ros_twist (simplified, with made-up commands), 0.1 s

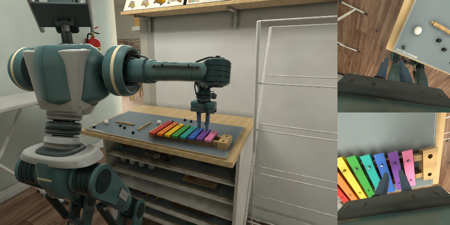R 320 -456 83, -1 1 -100, -18 -98 0, 28. L 318 202 129, 0 0 -100, 0 -100 0, 28. Base. Camera -698 -621 460, 91 30 -29, 30 -95 -2

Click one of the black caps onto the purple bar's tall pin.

right_twist: {linear: {x: 0.229, y: 0.101, z: 0.024}, angular: {x: 0.00, y: 0.00, z: 0.00}}
right_gripper: {position: 0.028}
left_twist: {linear: {x: 0.000, y: 0.000, z: 0.000}, angular: {x: 0.00, y: 0.00, z: 0.00}}
left_gripper: {position: 0.028}
cmd_vel: {linear: {x: 0.000, y: 0.000}, angular: {z: 0.00}}
